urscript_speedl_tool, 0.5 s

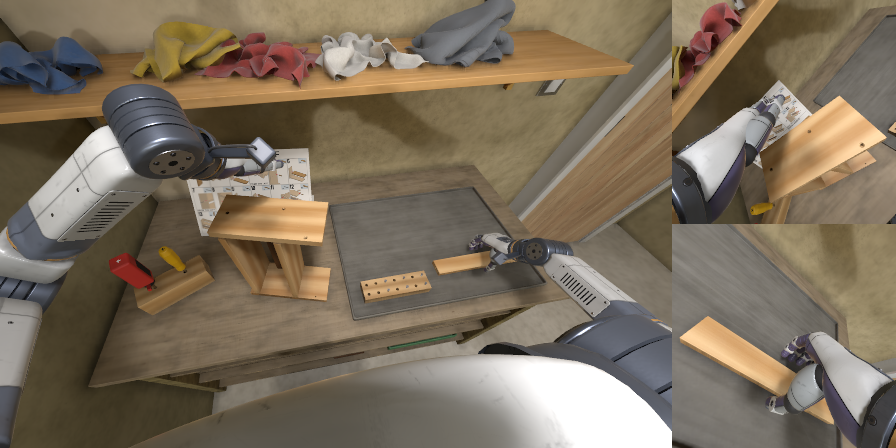R 480 700 404, 0 100 0, -18 0 98, 68, tips 15 5 125, 21 88 125, 4 88 125, -13 89 122, -27 90 109. L -159 339 325, 0 100 -3, -13 -3 -99, 30, tips 56 -104 74, 26 -143 97, 5 -154 102, -18 -145 97, -40 -124 84. Base. Head -14 52. Camera 741, 0 79 62, 100 0 0

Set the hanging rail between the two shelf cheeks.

speedl(in_tool([0.004, 0.002, 0.038, 0.00, 0.00, -0.01]), a=5) # right
rq_move(73) # right
set_thumb([0.000, 0.000, 0.000]) # right
set_index([0.000, 0.000, 0.000]) # right
set_middle([0.000, 0.000, 0.000]) # right
set_ring([0.000, 0.000, 0.000]) # right
set_little([0.000, 0.000, 0.000]) # right
speedl(in_tool([0.000, 0.000, 0.000, 0.00, 0.00, 0.00]), a=5) # left
rq_move(175) # left
set_thumb([0.000, 0.000, 0.000]) # left
set_index([0.000, 0.000, 0.000]) # left
set_middle([0.000, 0.000, 0.000]) # left
set_ring([0.000, 0.000, 0.000]) # left
set_little([0.000, 0.000, 0.000]) # left
set_base([0.000, 0.000, 0.000])
set_head([0.00, 0.00])
